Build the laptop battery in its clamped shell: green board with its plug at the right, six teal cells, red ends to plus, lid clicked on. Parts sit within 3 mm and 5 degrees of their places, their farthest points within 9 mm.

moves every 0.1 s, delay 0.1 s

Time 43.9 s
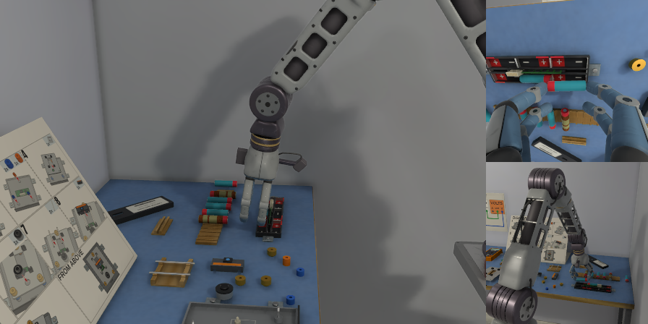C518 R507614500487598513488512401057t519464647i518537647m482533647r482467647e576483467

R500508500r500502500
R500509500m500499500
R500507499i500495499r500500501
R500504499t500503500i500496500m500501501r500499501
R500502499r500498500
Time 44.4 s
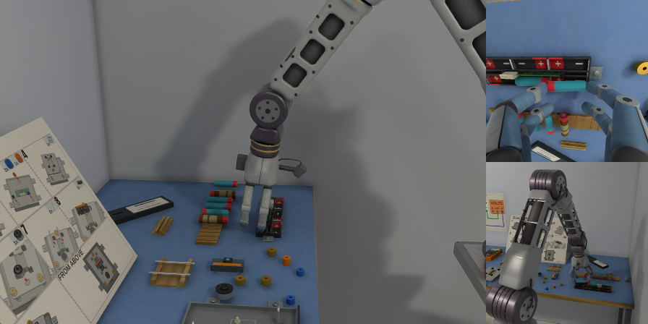C518 R507617500487598513489512401057t519464647i518537647m482531646r482469646e574485468

Rm500502500
Rt500502500i500496500
R500500500r500499500
hold
Ri500497500
R500500499t500501500i500499500
R500501499t500499500i500501500
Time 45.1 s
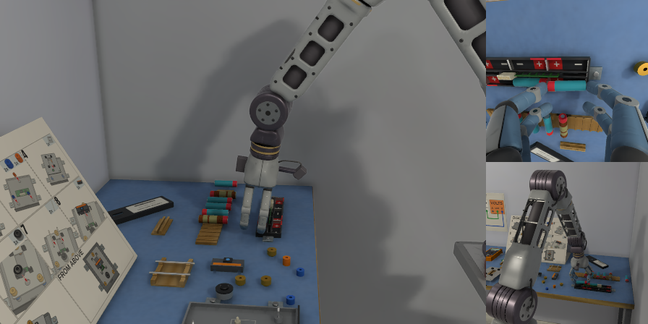C518 R507618500487598513489512401058t519463647i518537647m482534646r482467646e573485468

Rm500501500r500499500
Rt500499500i500501500
Rt500499500i500501500m500502500r500498500
Rt500496500i500504500m500506500r500493500
R500499500t500494499i500506499m500508500r500491500
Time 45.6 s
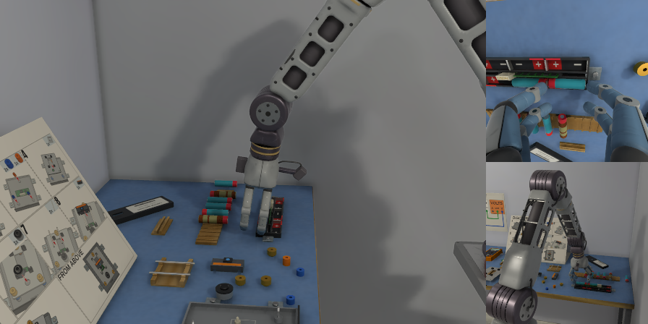C518 R507618500487598513489512401061t519462647i518538647m482535646r482466646e573485468

R500497500t500496499i500504499
R500492500t500498500
R500489501
R500491507
R501495514
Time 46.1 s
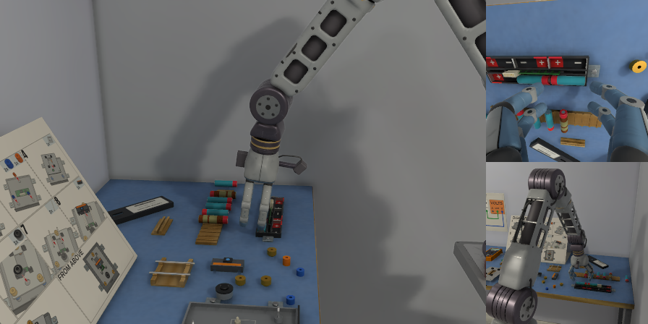C518 R507614500487598513489512401070t519457647i518543646m482542646r482458646e575484467

R502498522
R503501525
R502504519
R501505509
R500508503
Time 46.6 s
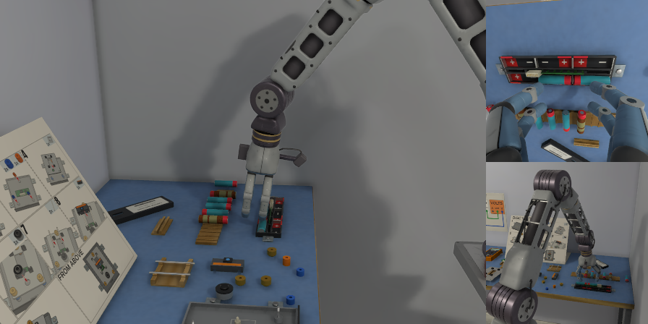C518 R508614510487598513489512401070t519457647i518543646m482542646r482458646e575485472

R500511501
R499513501i500500501
R499516501i500500502
R499516501
Ri500501505
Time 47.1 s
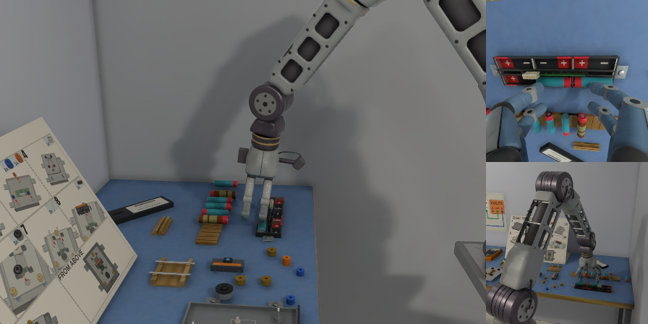C518 R508617510488599510490509401069t519457647i518541643m482542646r482458646e574486474

Ri500502506
hold
R500512503i500504507
R501504503
R501495502i500505506
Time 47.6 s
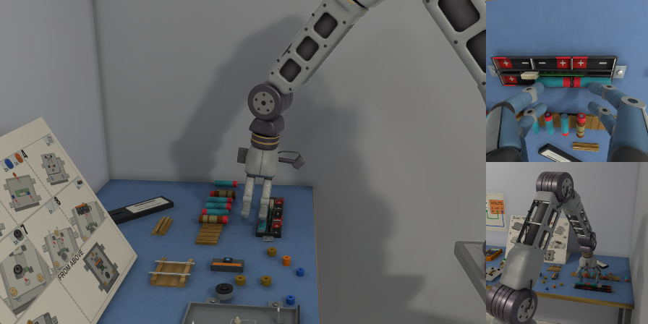C518 R508616510488599509490508401068t519457647i518541645m482542646r482458646e573487474

R499490502505504501500i500505504
R497488502503507502500
R495490504502510503500i500498498
R493494506501514504500i500497497
R491497507500517504500
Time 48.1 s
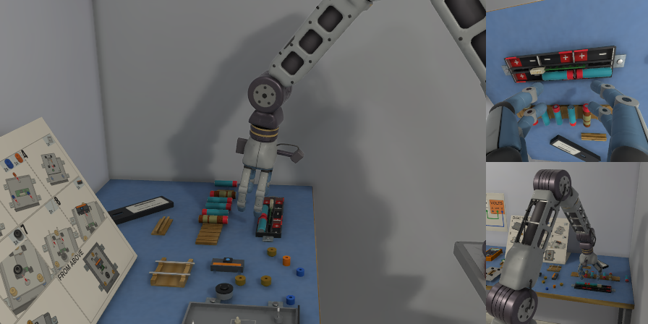C518 R507612512487598514477511403071t519457647i518544649m482542646r482458646e576484472

R490498508500518504500
R490499507501518505500i500500499
R491499507501518505500
R491500507501518504500
R491500507501518504500
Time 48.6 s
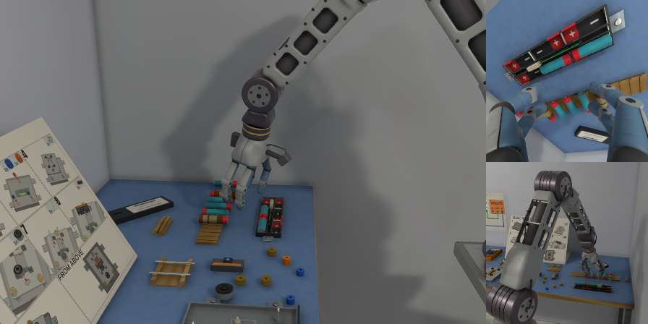C518 R502611516484597519449509415070t519457647i518543647m482542646r482458646e574486473

R491500506502518504500
R491499506502518504500
R492499506502519504500
R492500506502519504500
R491500506503518503500
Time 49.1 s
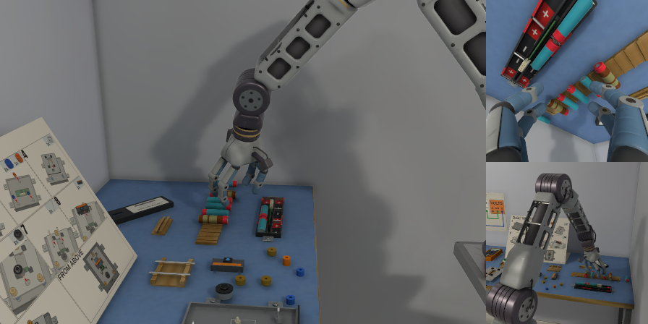C518 R497610520486595528420506441070t519457647i518543647m482542646r482458646e571488473

R492500506503518503500
R492499505503518503500
R492500505504518503500
R491500505504518503500
R491500505504518503500
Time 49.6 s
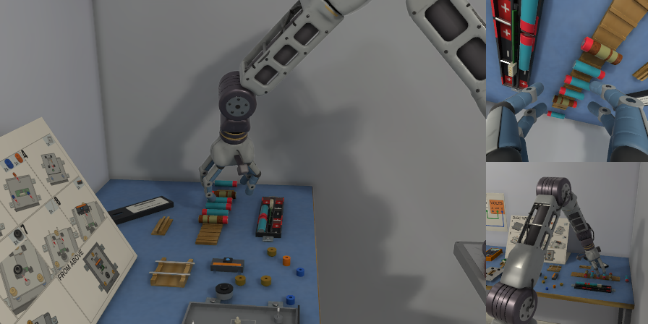C518 R493610523491592537405504468070t519457647i518543647m482542646r482458646e565491472

R491501505504518502500
R492501504504518502500
R492503503504516501500
R493503503503513501500
R495505502502509501500
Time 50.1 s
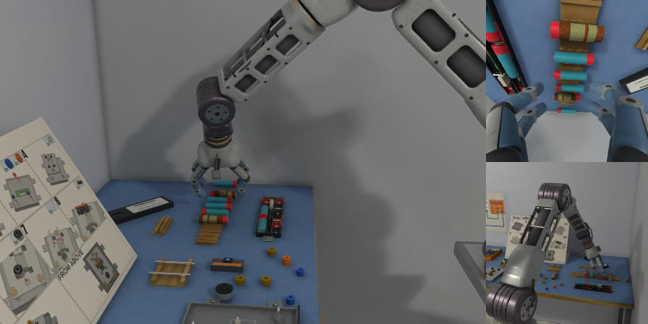C518 R488611526502589545400501503070t519457647i518543647m482542646r482458646e558497471

R498504502502506501500
R499504501501503500500
R499501500500501500500
hold
R500501500
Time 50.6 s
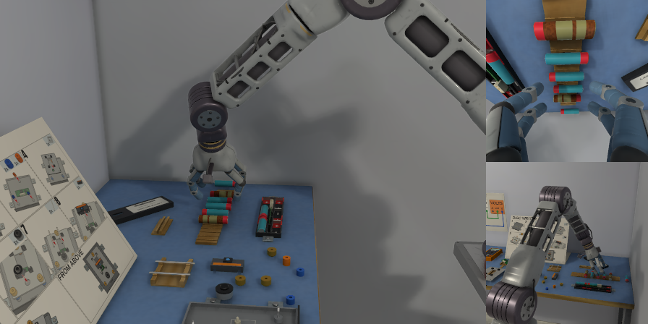C518 R487612527505588547401500511070t519457647i518543647m482542646r482458646e555501472

hold
hold
hold
R500503500
R500507499500499500500
R500510499
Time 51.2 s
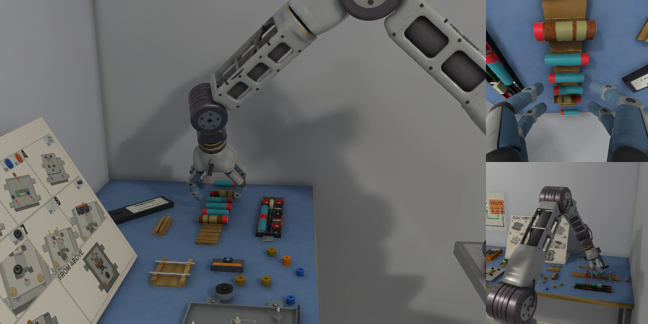C518 R487613527505588547401500511070t519457647i518543647m482542646r482458646e555501472

R500510500
R500508500
R500505500
hold
hold
